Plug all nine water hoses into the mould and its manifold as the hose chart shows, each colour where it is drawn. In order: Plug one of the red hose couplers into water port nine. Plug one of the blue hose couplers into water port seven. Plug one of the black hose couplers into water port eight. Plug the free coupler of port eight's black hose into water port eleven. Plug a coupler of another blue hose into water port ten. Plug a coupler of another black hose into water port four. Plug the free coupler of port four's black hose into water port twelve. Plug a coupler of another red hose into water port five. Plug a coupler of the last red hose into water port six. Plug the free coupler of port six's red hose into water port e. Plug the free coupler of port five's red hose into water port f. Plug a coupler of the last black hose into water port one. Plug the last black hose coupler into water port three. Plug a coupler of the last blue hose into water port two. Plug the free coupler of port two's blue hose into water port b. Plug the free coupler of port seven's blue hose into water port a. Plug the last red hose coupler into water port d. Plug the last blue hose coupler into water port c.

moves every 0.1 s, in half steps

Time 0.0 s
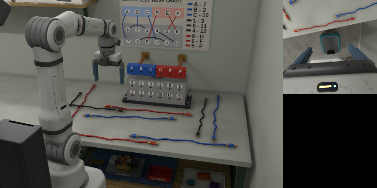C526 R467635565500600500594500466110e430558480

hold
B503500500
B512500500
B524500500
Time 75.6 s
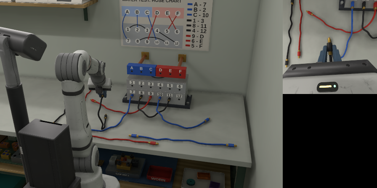C526 R454679621505586551599501490015e440594504

R624510537502514499500
R622510538502512499500
R623512540502510499500
R622512543501508497500
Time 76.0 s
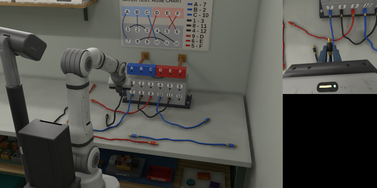C526 R477681628508586551598501483015e443594517

R622512545501506497500
R618514548502506499500
R620516549
R617518553502504499500
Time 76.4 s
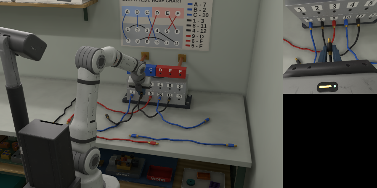C526 R502684637511585551598500479015e453597532

R612520559
R596522560502502499500
R577524557
R552520547
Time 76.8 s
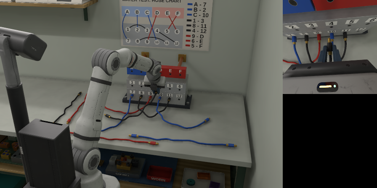C526 R524690650512585551597500477015e466605547

R527516535
R509508518
hold
hold
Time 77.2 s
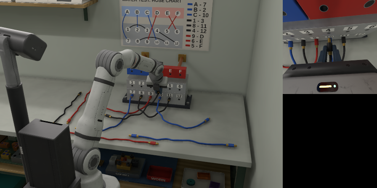C526 R527691653512585551597500477015e469608552

hold
R504498509
R506496520
R504496521
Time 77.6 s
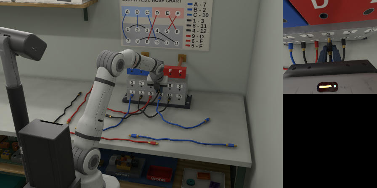C526 R527691656512585551597500477015e470609553

R503498515
R503498512
R502500511
R502500511
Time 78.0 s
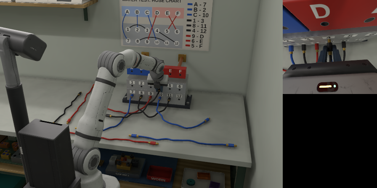C526 R528690658512585551597500477015e471610555

R503500512
hold
hold
hold
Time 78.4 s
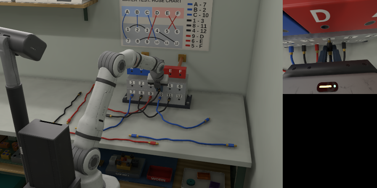C526 R528690659512585551597500477015e471610556

R504500517
R506500525
R508500531
R508502535
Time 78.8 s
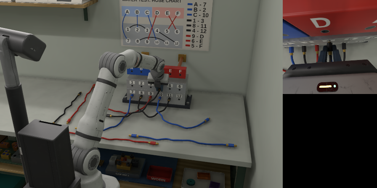C526 R528690660511586549597500478015e472612557

R508502535506502498500
R508502531
hold
hold
R506502520
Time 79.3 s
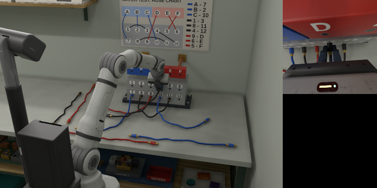C526 R528690661511587549597500477015e473612558

R503502508508500497506
R501502502
R501502497
hold
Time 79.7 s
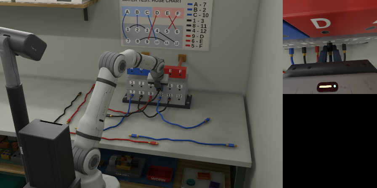C526 R528690661512585551597500477016e472611557

hold
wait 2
R502502499500500500520
R501500502
hold
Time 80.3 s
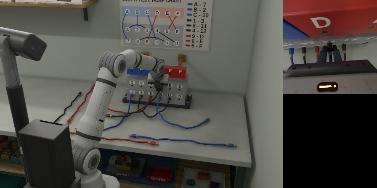C526 R528690661512585552597500477018e472611557

R500498500
R494480487500498500500
R485462474500494500500
R460458464500478500500
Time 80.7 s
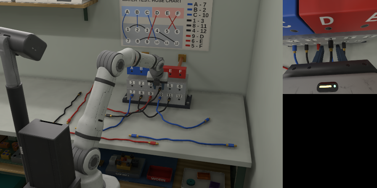C526 R526685657510585552598500481036e470609554

R433466462500462500500
R415488467500452500500
R403510472500444500500
R396526474498442501500
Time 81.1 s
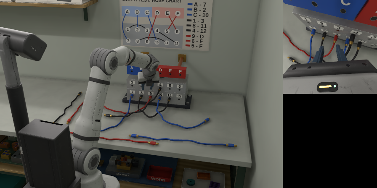C526 R507684651491585552598499518036e464604546

R392534472499442503500
R391538468501442502500
R393542467500442500500
R396544467500442500500
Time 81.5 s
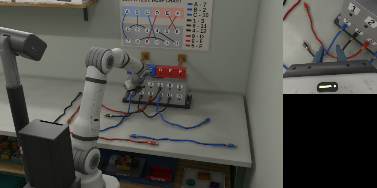C526 R483693644470585543582499558036e460602545

R400544467500442500500
R405544466498442501500
R407544467499444503500
R420552471499452503500
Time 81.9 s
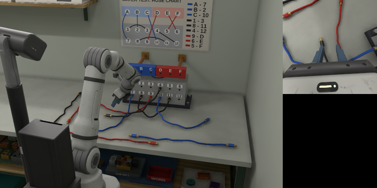C526 R462703637454585527551500586036e458603548

R435554477500460500500
R461548487500474500500
R484536494
R498520497500498500500
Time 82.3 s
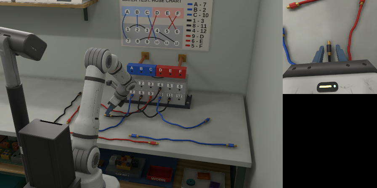C526 R455712635451585519537500593036e457606554

hold
hold
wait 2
R497506499497504492497
R496514498494508487496
